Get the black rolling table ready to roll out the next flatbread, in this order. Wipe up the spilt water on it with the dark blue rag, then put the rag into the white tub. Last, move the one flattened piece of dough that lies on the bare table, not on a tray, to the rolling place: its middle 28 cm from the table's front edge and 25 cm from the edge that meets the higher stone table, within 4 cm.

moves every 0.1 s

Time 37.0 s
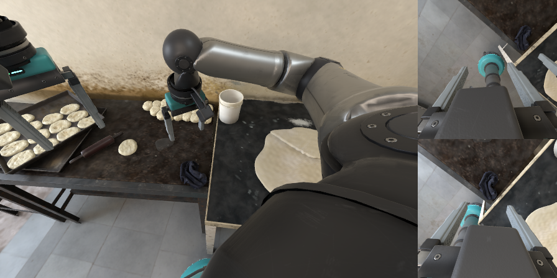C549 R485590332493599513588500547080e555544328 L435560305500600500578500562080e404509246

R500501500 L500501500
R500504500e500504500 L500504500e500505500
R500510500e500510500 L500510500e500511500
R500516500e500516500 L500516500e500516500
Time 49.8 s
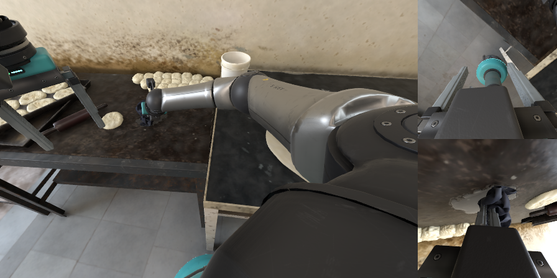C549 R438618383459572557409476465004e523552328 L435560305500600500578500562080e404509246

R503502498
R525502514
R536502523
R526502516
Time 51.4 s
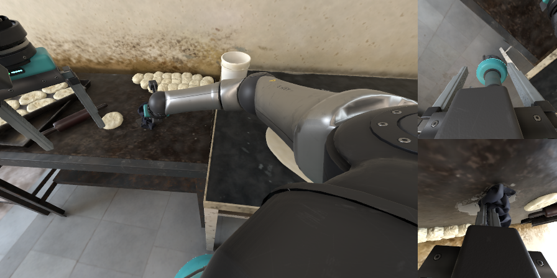C549 R441618379460572556409476465004e528552328 L435560305500600500578500562080e404509246

R502503498499499499500
R526502515
R537502523499500499500
R531502520
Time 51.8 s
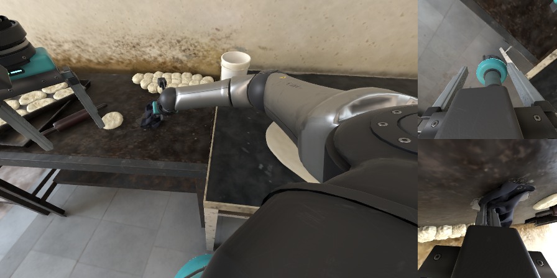C549 R449618384460573555409477465004e533551329 L435560305500600500578500562080e404509246

R517502511
hold
R501502501
hold
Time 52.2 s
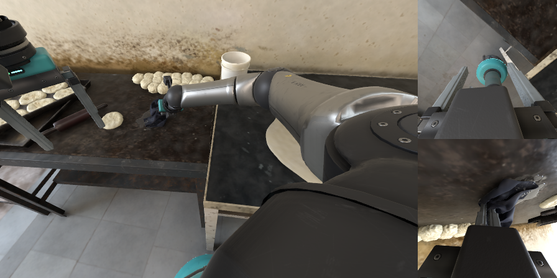C549 R453618387460573555409477465004e536550329 L435560305500600500578500562080e404509246

hold
hold
R500492501497505504500
R499482502494512509500
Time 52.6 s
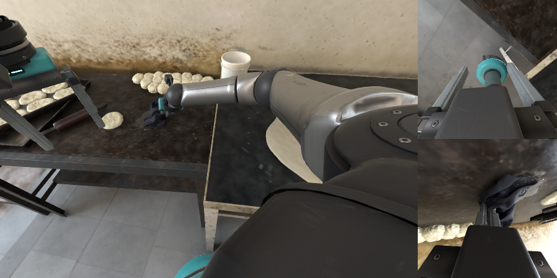C549 R454616387460573555409472471004e536550329 L435560305500600500578500562080e404509246

R496472504490518515500
R495468505487524519500
R495473507486527522500
R495482507485527523500
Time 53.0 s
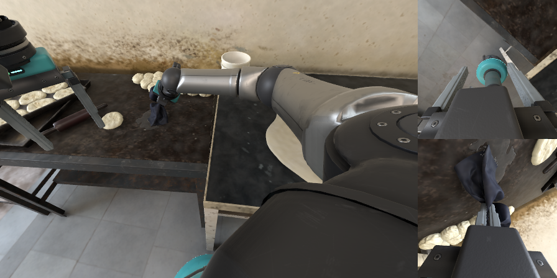C549 R451604389459572556418444511004e538549330 L435560305500600500578500562080e404509246

R494490508484527523500
R494494509485527523500
R493496509485527523500
R494497509485528523500
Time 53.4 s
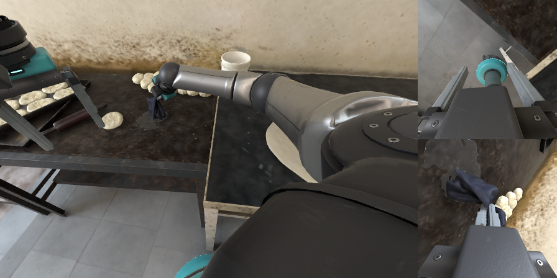C549 R449601393457570557455429553004e535552328 L435560305500600500578500562080e404509246

R494498508485527523500
R495500508485527524500
R495501508484527524500
R495502507484526524500
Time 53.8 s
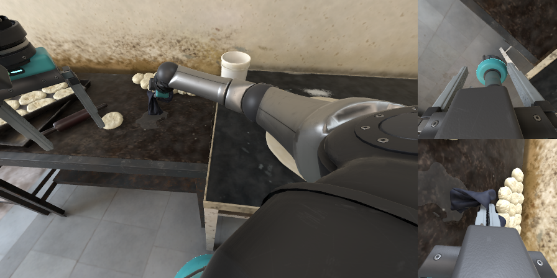C549 R446601397457568559507437577004e530557326 L435560305500600500578500562080e404509246

R495504507484526524500
R496506507484526524500
R495508507484526525500
R495512507485526524500
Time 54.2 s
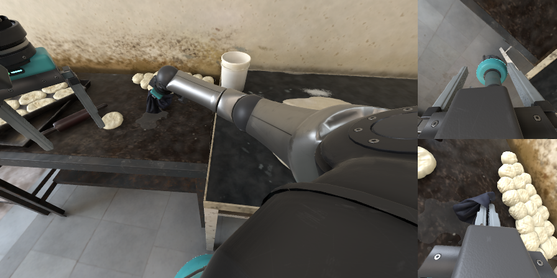C549 R444604399456566561556468576004e525562323 L435560305500600500578500562080e404509246

R494521509486524522500
R493528510487520520500
R494526508491515515500
R496519505494510509500
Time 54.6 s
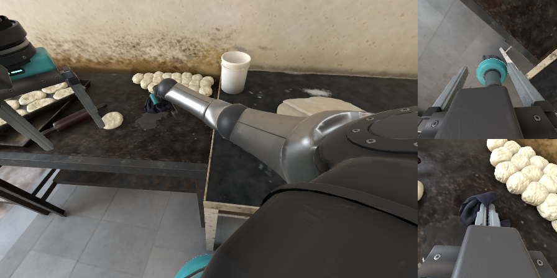C549 R441615403456565562580497560004e516566319 L435560305500600500578500562080e404509246

R498510503497505505500
hold
hold
hold
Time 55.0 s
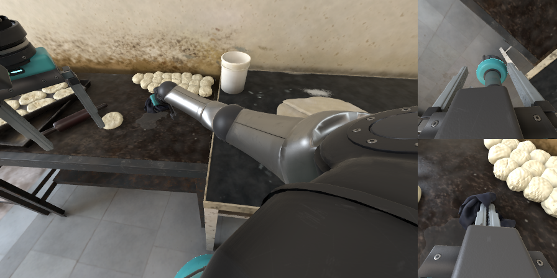C549 R441616403455564562581500558004e514565318 L435560305500600500578500562080e404509246

R498501498
R488502489
R476502478499499499500
R470501473
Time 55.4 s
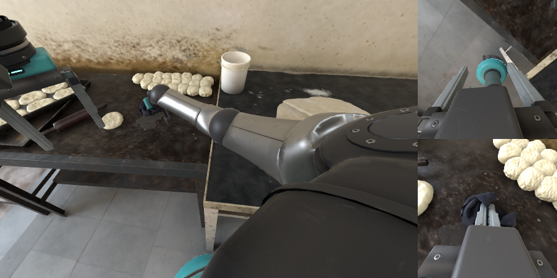C549 R434617397455565561581500559004e511567316 L435560305500600500578500562080e404509246

R469502473499500499500
R469502473499500499500
R474502477498500499500
R499502495
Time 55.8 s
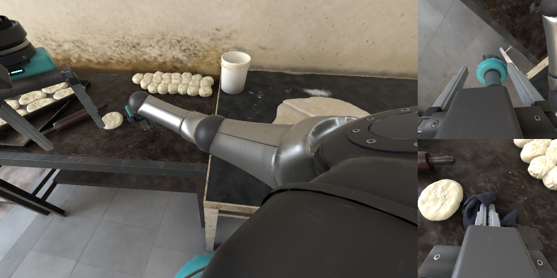C549 R423617387456566561581500559004e503568312 L435560305500600500578500562080e404509246

R525501514
R539501524499500500500
R540501525
R539501525
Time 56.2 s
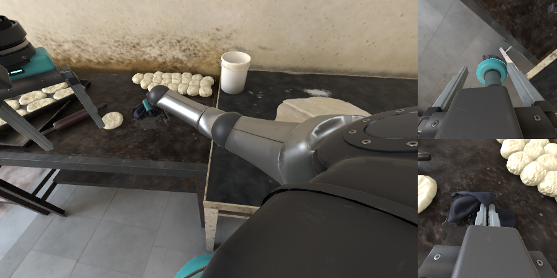C549 R439617397456567560581500559004e513569315 L435560305500600500578500562080e404509246

R534502521499500499500
R508502501
R480502481499500499500
R465502469499500499500
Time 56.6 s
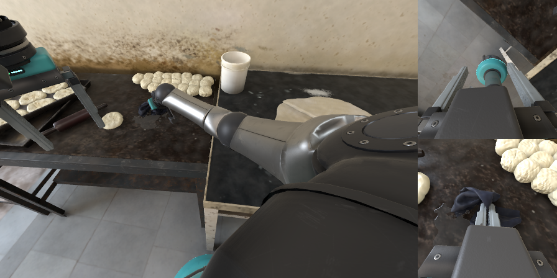C549 R439618395457568559581500559004e516569316 L435560305500600500578500562080e404509246

R463503468498501499500
R463503468498500499500
R468502471498500499500
R494502490
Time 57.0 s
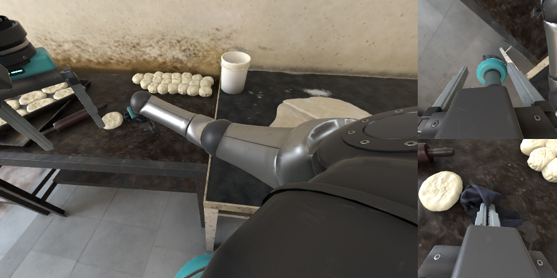C549 R426617383458570558581500559004e507571311 L435560305500600500578500562080e404509246

R522501511499500499500
R539501523499500499500
R541501524499500499500
R540501524499500499500
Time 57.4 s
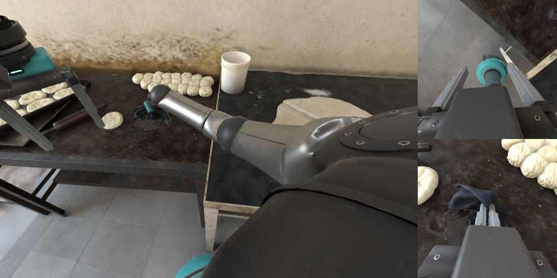C549 R441618392459571557581499559004e517571315 L435560305500600500578500562080e404509246

R535501521
R508501501499500499500
R478502479
R463502468
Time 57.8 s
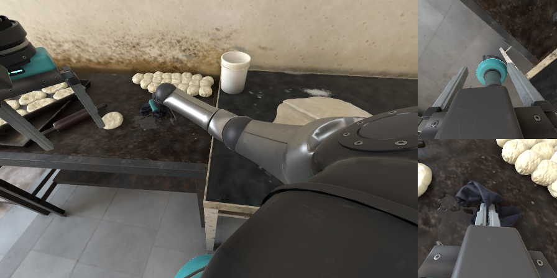C549 R442618391460572557581499559004e520572315 L435560305500600500578500562080e404509246

R461502466
R462503466499500500500
R466502470
R493502490
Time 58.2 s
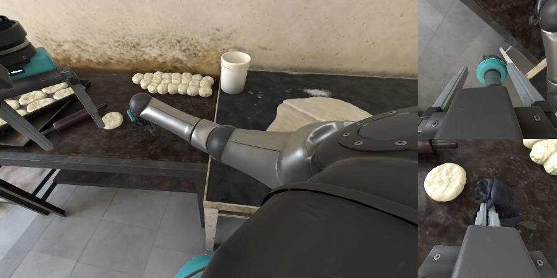C549 R428618378459572556581499559004e510574310 L435560305500600500578500562080e404509246

R524502513
R541501525
R543501526
R542501526
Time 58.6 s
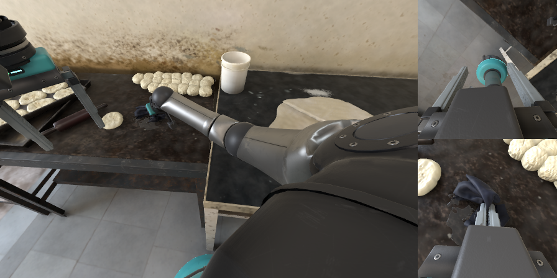C549 R442618387459572556581500559004e521574313 L435560305500600500578500562080e404509246

R537501522
R510501501
R479502479
R462503468
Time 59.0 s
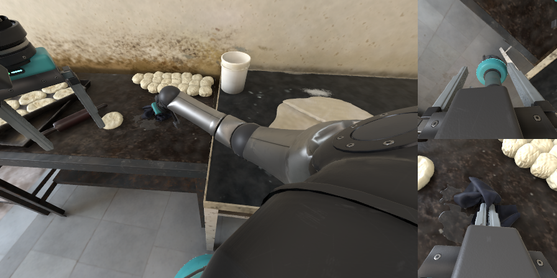C549 R445618386459572556581499559004e525575313 L435560305500600500578500562080e404509246

R460503466
R461503466
R466503469
R493502489
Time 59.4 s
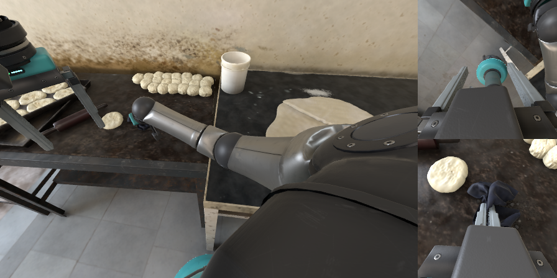C549 R431618375459572557581499559004e514578308 L435560305500600500578500562080e404509246

R524502512
R541501525
R544501527
R543501526499501499500
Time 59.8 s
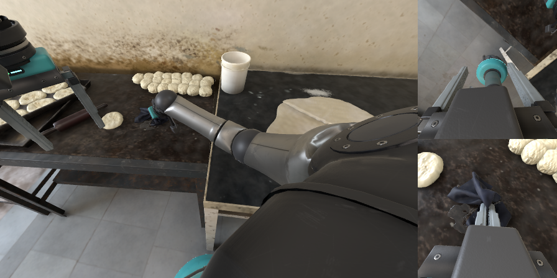C549 R447618384459572556581500559004e525578311 L435560305500600500578500562080e404509246

R537501522
R509502502499500499500
R479502480499500499500
R462502468
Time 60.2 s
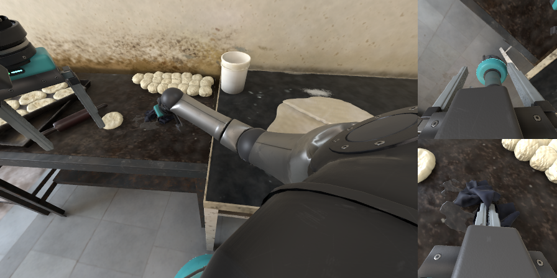C549 R450618384460573555581499559004e528577311 L435560305500600500578500562080e404509246

R460503465498500499500
R460503465
R465503469498500499500
R493502490
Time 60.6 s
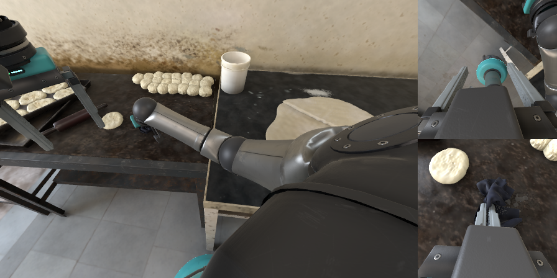C549 R434618369461575554581499559004e517580307 L435560305500600500578500562080e404509246

R523502511
R540501524498500500500
R543501526
R542501526499500499500
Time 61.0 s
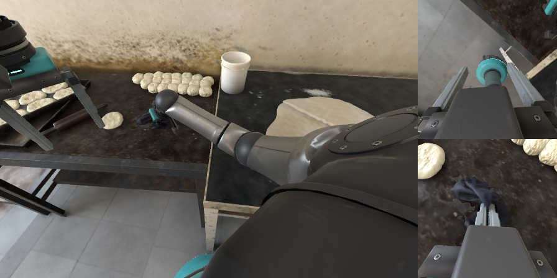C549 R450618379461576553581500559004e527579309 L435560305500600500578500562080e404509246

R536501522
R511501503499501499500
R482502482
R466502470499500499500
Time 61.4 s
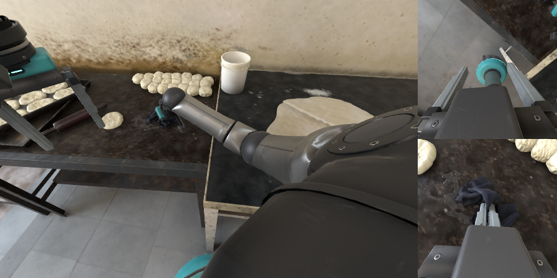C549 R451618378463577552581500559004e531579310 L435560305500600500578500562080e404509246

R464502468498500499500
R464502469498500499500
R469502472
R497502493499500499500
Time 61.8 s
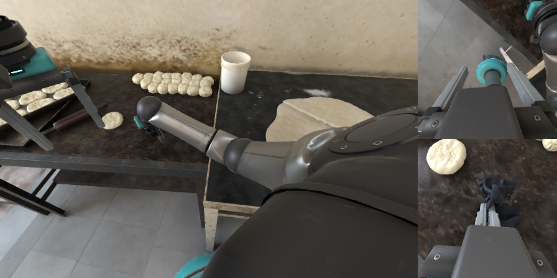C549 R439618367463578551581499559004e521581306 L435560305500600500578500562080e404509246

R528501515
R544501527
R546501529499500499500
R546501529
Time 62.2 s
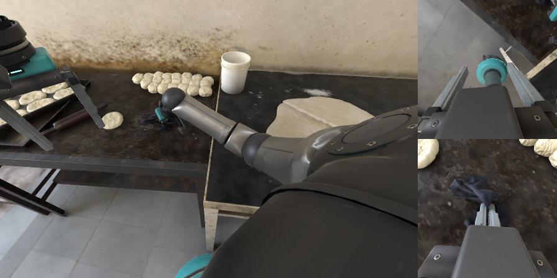C549 R457618377464579550581499559004e532580309 L435560305500600500578500562080e404509246

R544501528
R528501517499500500500
R510501506
hold
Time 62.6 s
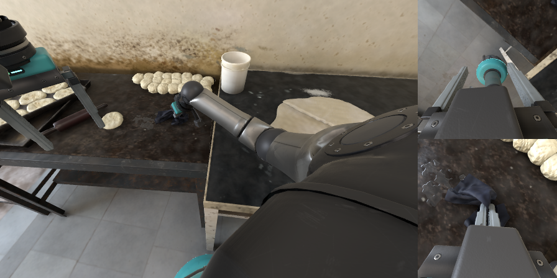C549 R466618383464579549580500559004e540577311 L435560305500600500578500562080e404509246

hold
R499491501
R496481502501501500500
R490468504502501501500
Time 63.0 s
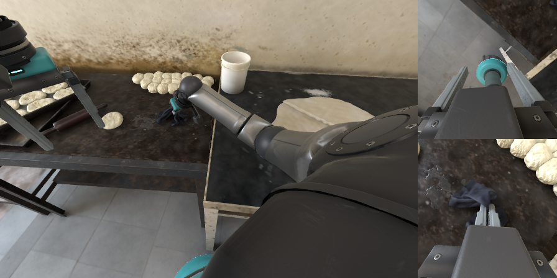C549 R465613384465579550581499559004e539577312 L435560305500600500578500562080e404509246

R483463507503500502500
R469469514504500504500
R456482520506501505500
R451498520507501505500
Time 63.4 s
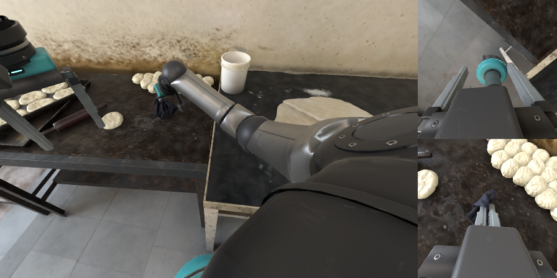C549 R453602389461574554581500558004e528572316 L435560305500600500578500562080e404509246

R455513517507501505500
R468525513506501504500
R481531511
R491528508502500502500
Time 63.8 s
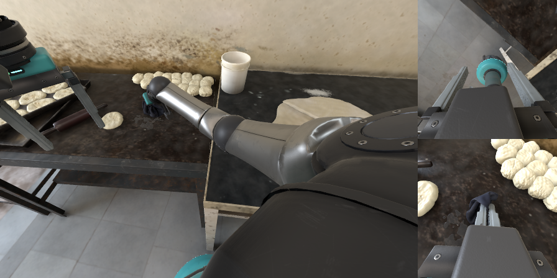C549 R438612396458568560582499558004e514570315 L435560305500600500578500562080e404509246

R495520505
R498512502
hold
hold
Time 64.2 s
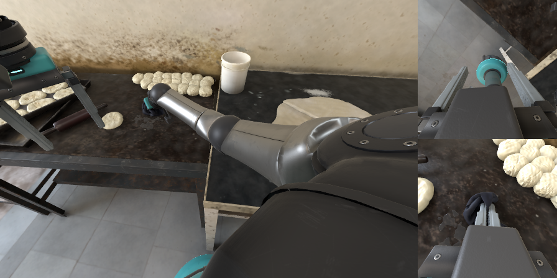C549 R437616397457567561581500558004e511570314 L435560305500600500578500562080e404509246

hold
R498501498
R486501488499500500500
R473502476
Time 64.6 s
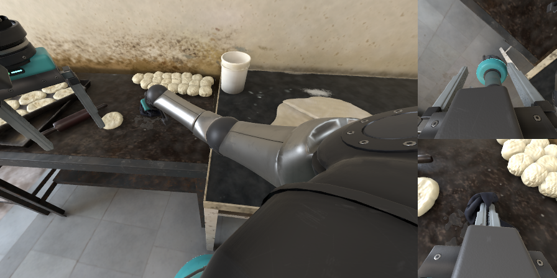C549 R433616393457567560581500558004e510570313 L435560305500600500578500562080e404509245

R466502470499500499500
R471502473
R496501492499500499500
R524501513
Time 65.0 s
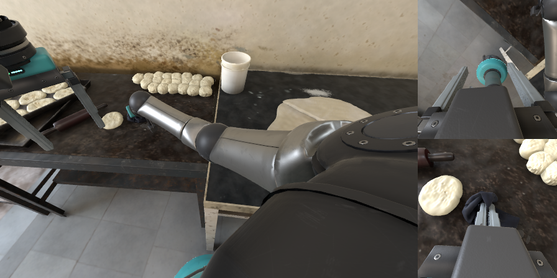C549 R427617387458568560581499558004e504571309 L435560305500600500578500562080e404509246

R539502524498499500500
R535502521
R508502502499500499500
R480503481
